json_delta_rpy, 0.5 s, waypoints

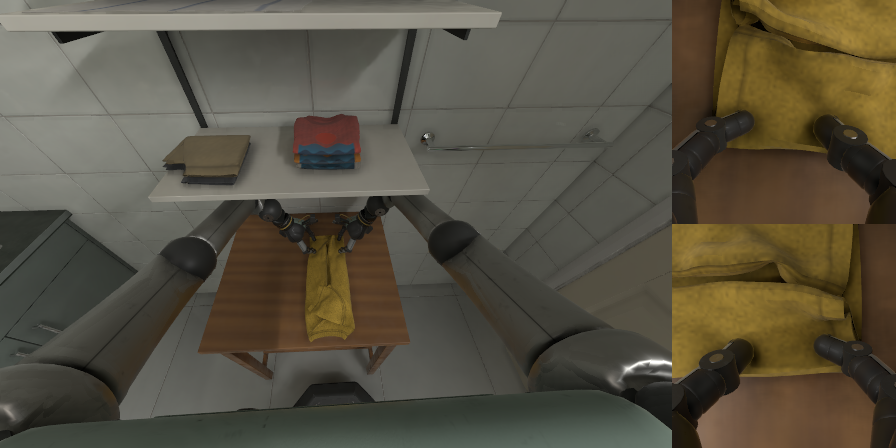R 648 -50 800, -2 51 -86, 100 3 0, 39, tips 0 -30 145, 23 100 131, 0 27 146, -23 103 129. L 651 58 800, 1 -53 -85, -100 -1 -1, 39, tips 0 29 145, 23 -102 129, 0 -27 146, -23 -101 131. Base. Head -3 49. Camera 133 -4 1507, 66 -3 -75, -5 -100 0

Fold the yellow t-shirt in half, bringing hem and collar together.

{"right": {"position": {"x": -6.8, "y": -0.5, "z": -2.5}, "rotation": {"roll": -0.2, "pitch": 0.0, "yaw": -0.1}, "grip": 0.21, "thumb": {"thumb_x": 0.0, "thumb_y": 6.8, "thumb_z": 0.0}, "index": {"index_x": 0.0, "index_y": 2.1, "index_z": -2.0}, "middle": {"middle_x": 0.0, "middle_y": -5.7, "middle_z": 0.0}}, "left": {"position": {"x": -6.3, "y": 0.3, "z": -2.3}, "rotation": {"roll": 0.1, "pitch": 0.0, "yaw": 0.0}, "grip": 0.18, "thumb": {"thumb_x": 0.0, "thumb_y": -8.7, "thumb_z": 0.0}, "index": {"index_x": 0.0, "index_y": -0.2, "index_z": -0.2}, "middle": {"middle_x": 0.0, "middle_y": 8.5, "middle_z": 0.2}, "ring": {"ring_x": 0.0, "ring_y": -2.2, "ring_z": -2.2}}, "base": {"forward": -0.1, "left": 0.0, "turn_left": 0.0}}
